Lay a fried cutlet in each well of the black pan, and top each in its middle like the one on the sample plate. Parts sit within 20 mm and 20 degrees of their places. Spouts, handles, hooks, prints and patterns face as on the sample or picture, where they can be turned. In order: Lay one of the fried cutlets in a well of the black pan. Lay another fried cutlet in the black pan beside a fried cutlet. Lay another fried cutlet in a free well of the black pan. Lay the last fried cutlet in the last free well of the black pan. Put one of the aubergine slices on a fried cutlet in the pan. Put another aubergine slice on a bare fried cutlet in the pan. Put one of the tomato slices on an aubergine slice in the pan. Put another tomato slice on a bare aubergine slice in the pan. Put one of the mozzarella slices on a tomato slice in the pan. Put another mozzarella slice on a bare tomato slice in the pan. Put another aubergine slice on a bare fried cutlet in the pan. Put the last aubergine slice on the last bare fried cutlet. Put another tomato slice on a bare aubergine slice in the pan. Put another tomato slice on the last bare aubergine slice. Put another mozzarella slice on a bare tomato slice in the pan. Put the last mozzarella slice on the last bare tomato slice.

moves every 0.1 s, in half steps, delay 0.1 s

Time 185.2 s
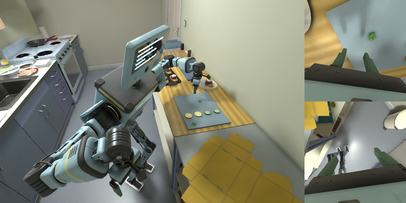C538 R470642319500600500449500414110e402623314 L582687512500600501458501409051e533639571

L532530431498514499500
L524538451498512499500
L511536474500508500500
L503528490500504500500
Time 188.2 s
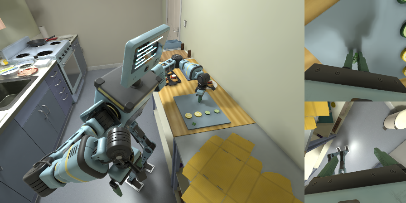C538 R470642319500600500449500414110e401622314 L587700501500600500449501414015e543637564

L498454508500504500500
L488440532500508500500
L476440562500512500500
L467456584500514500500
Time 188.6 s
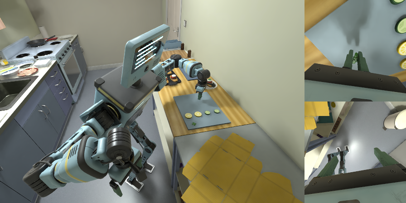C538 R471642318500600500449500414110e401622314 L585690505500600500445501416015e537638569

L462476597500516500500
L460492601500516500500
L461498604500516500500
L459500603502516501500
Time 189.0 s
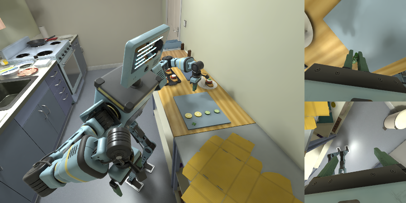C538 R470642319500600500449500414110e401622314 L577685524501600500437500422015e523645577

L459500603502516501500e414524522
L460500601500516500500e414512518
L459500603500516500500e416508512
L462500602502514501500e422488511
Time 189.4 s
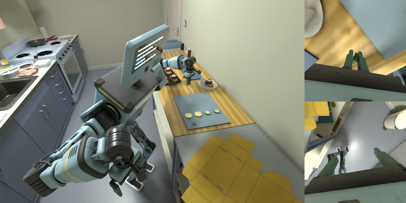C538 R470642319500600500449500414110e401622314 L567685549501600499427500432015e498652583

L462500602502514501500e426488506
L460500601500516500500e434496501
L462500602500516500500
L462500602503516499500
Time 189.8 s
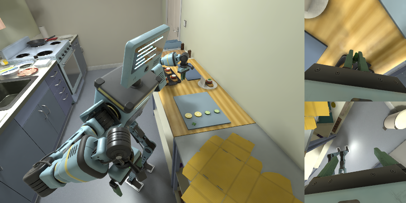C538 R470642319500600500449500414110e402623314 L558686572500600499420499440015e483650583

L459500603503516499500
L459500603500516500500
L461500604500516500500
L462500602503516499500
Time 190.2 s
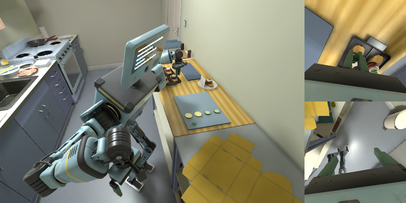C538 R470642319500600500449500414110e402623314 L549685595500600499413500450015e475650582

L462500602503516499500
L462500602500516500500
L462500602502516501500
L462502602503516499500
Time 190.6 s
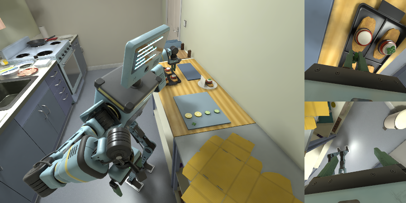C538 R470642319500600500449500414110e402623314 L540686617500600499408499461015e474647582

L464504598503516499500
L467510587503514499500
L475516573502512501500
L488522544
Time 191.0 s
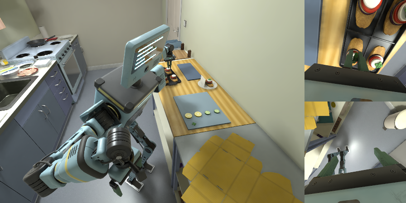C538 R470642319500600500449500414110e402623314 L532687637500600499404500471015e480644583

L498524517
L502516505501502498500
hold
L501502498
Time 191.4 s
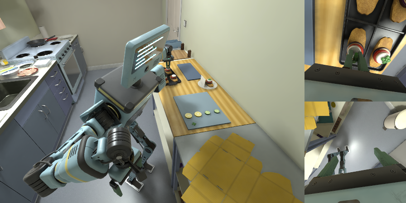C538 R470642319500600500449500414110e402623314 L531691641500600499403500474015e481645584

hold
hold
L500500500500500500519
L500498500
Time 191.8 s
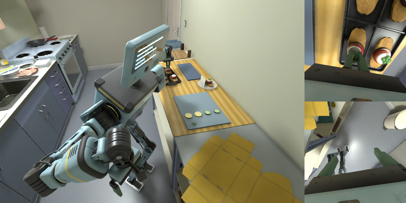C538 R470642319500600500449500414110e402623314 L531691641500600500403500474017e481645584

hold
hold
hold
L500498500
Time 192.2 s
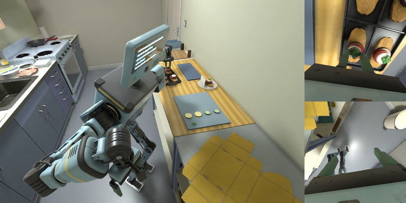C538 R470642319500600500449500414110e402623314 L531691641500600500403500474034e481645584

L500494500
L503480495
L509468482
L525470452
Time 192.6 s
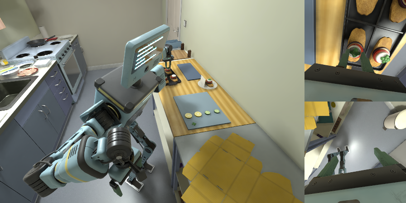C538 R470642319500600500449500414110e402623314 L531688640500600500403500474034e480644584

L540480421500502500500
L547488407
L547496403499502502500
L544500401
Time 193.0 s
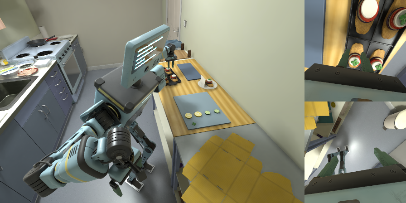C538 R470642319500600500449500414110e402623314 L540684623500600500403501475034e476646583

L542500400
L540500399498502499500
L539502396
L538502395499502502500
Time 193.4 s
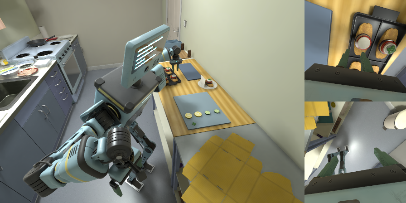C538 R470642319500600500449500414110e402623314 L549684602500600501403500476034e478649583

L538500395
L535500396498502499500
L530502396498502499500
L529502395497502501500
